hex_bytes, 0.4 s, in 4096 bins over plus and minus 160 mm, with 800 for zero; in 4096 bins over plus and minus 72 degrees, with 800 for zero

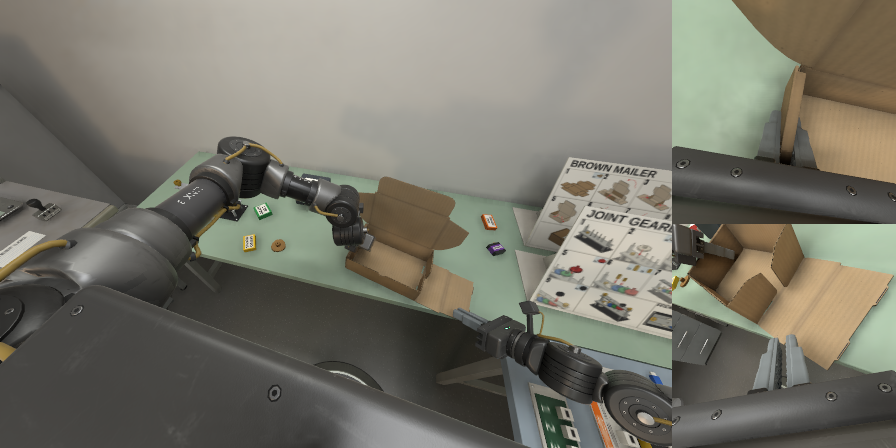R 328 610 186, -47 58 66, 88 32 35, 7. L 84 636 439, 25 86 45, 88 1 -48, 9. Base. Camera 663, 0 78 63, 100 0 0

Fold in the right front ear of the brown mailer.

66177C7D56A38CCABFFFC800800800800800800FFF800800800
